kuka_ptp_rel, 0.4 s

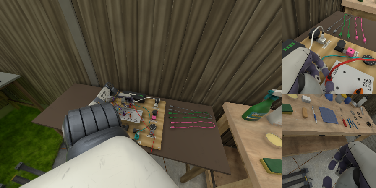R joints -46 70 68 124 79 -79 16, 392 -471 1203, 0 0 -100, 100 0 0, 6, tips 18 32 106, 18 62 108, 7 44 74, -10 40 66, -22 39 59. L joints -13 43 42 54 94 -88 -46, 310 582 896, 0 -67 -74, -100 1 0, 2, tips 17 -35 106, 18 -58 108, 6 -45 63, -10 -44 56, -22 -42 50. Torso joints 842. Base. Head 58 43. Camera 93 70 1558, 38 62 -69, 85 -52 0

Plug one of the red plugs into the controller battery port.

R: GRIP(6.7)
L: PTP_REL {A1 2.78, A2 0.88, A3 -2.75, A4 -3.72, A5 0.38, A6 -3.26, A7 -3.37}
L: GRIP(0.0)
